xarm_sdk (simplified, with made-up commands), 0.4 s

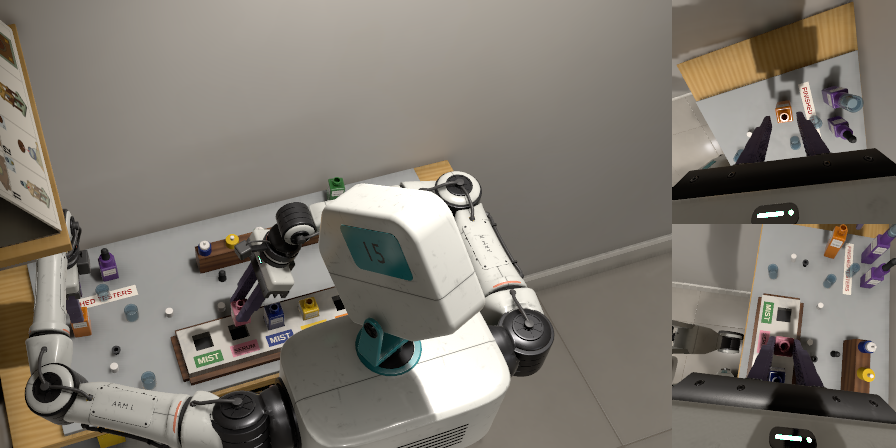R 405 138 121, 1 41 -91, 100 -2 0, 32. L 515 440 111, 0 0 -100, 99 -15 0, 47. Base. Camera -544 404 1728, 54 -26 -80, -35 -94 7
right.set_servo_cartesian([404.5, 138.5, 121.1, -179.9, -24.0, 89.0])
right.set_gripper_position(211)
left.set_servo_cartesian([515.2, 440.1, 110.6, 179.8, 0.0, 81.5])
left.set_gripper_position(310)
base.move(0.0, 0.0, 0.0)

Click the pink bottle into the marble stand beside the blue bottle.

right.set_servo_cartesian([399.9, 146.0, 94.6, -180.0, -24.1, 89.8])
right.set_gripper_position(151)
left.set_servo_cartesian([515.3, 439.8, 110.7, 179.8, 0.0, 81.5])
base.move(0.1, -0.1, 0.0)
